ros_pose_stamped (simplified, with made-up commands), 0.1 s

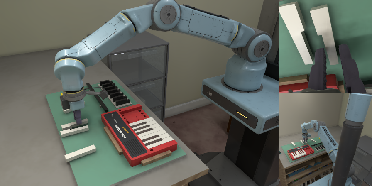R 744 -52 39, 0 0 -100, 2 -100 0, 18. Base. Camera 855 626 514, -39 -78 -49, -90 44 0
pose: {position: {x: 0.7443, y: -0.0516, z: 0.0391}, orientation: {x: 1.000, y: 0.008, z: -0.002, w: 0.000}}
gripper: {position: 0.0181}
base: {forward: 0.0000, left: 0.0000, turn_left: 0.000}

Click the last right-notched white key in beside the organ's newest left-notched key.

pose: {position: {x: 0.7442, y: -0.0528, z: 0.0350}, orientation: {x: 1.000, y: 0.007, z: -0.002, w: 0.000}}
base: {forward: 0.0000, left: 0.0001, turn_left: 0.000}
